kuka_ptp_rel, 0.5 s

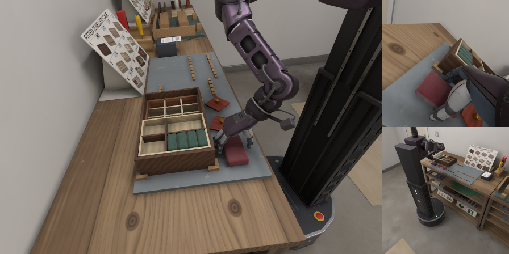R joints 68 -7 -123 85 35 -80 127, 414 115 896, 0 0 -100, 98 -19 0, 73, tips 12 -3 104, 20 82 105, 5 82 105, -8 34 55, -18 33 50. Torso joints 827. Base. Camera 600 443 1319, -15 -72 -68, -96 27 -7

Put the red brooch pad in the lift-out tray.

GRIP(42.2)
SET_thumb({thumb_x 0.1, thumb_y 12.9, thumb_z 0.1})
SET_index({index_x 0.0, index_y -11.1, index_z 0.0})
SET_middle({middle_x 0.0, middle_y -10.8, middle_z 0.0})
